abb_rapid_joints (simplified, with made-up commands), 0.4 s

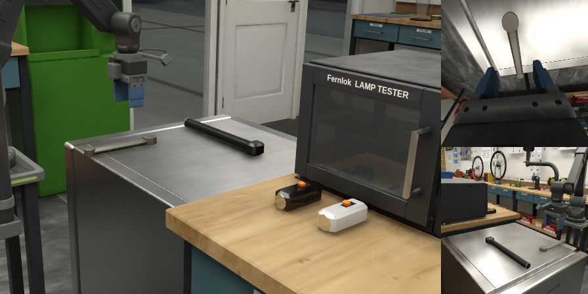R joints -21 20 109 0 50 21, 392 101 125, 0 0 -100, 0 -100 0, 64. Camera -291 -1108 457, 60 74 -31, 78 -62 3
MoveAbsJ [-21.4,20.3,109.3,-0.1,50.4,21.2], v10, fine, tool0;
g_MoveTo 64.0;

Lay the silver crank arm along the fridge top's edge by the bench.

MoveAbsJ [-22.5,23.2,116.4,-0.1,40.4,22.0], v150, fine, tool0;
